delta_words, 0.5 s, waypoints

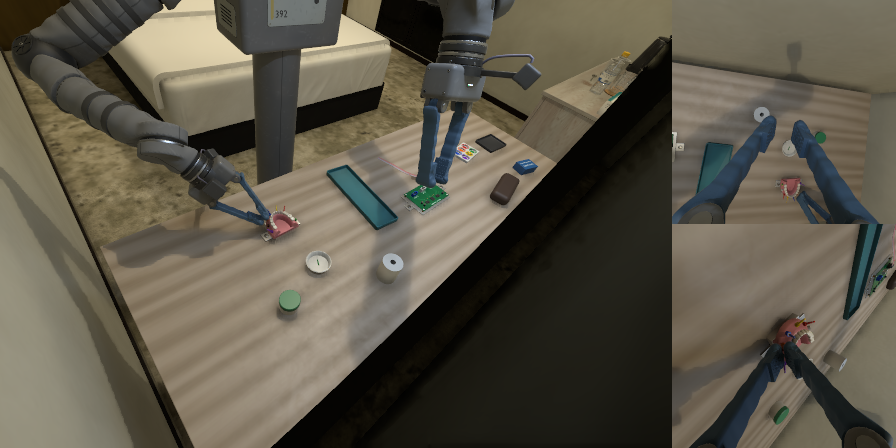R -87 563 491, 72 69 -2, 64 -65 41, 1. L 212 303 393, 6 91 -40, -78 -21 -59, 22. Camera 609, 12 75 65, 99 -16 0

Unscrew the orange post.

R left 2 up 2 tipaway 1 cw 2 open 11 L up 1 away 1 tipaway 0
